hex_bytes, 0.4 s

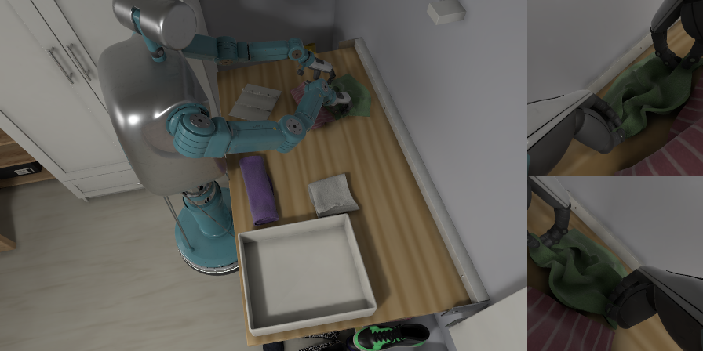R 191 1118 1010, 1 100 8, 95 -3 30, 5, tips 17 41 120, 21 59 123, 4 64 123. L 147 1120 1178, 6 100 -5, -99 6 -13, 5, tips 17 -40 120, 21 -58 122, 4 -62 123. Base. Camera 1915, -9 84 54, 99 11 0

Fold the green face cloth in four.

800800800800800800F7A7F67C882680482481B8017EB80E8017F3815800800800F677F88408258017E782380080A80C800800800
